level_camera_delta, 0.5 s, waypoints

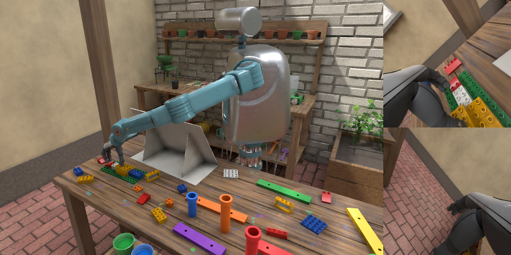R 246 439 1780, -1 100 0, -95 -1 32, 96, tips 15 -12 123, 21 106 124, 4 106 125. L -370 597 995, 2 100 -1, 86 -2 -52, 72, tips 15 -3 124, 23 -89 125, 7 -89 125. Base. Camera 654, -1 40 92, 100 2 0

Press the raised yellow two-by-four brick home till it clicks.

R498499499500500499500t500500500 L502508498501501502483t500492501i500500500m500500500 B500500500
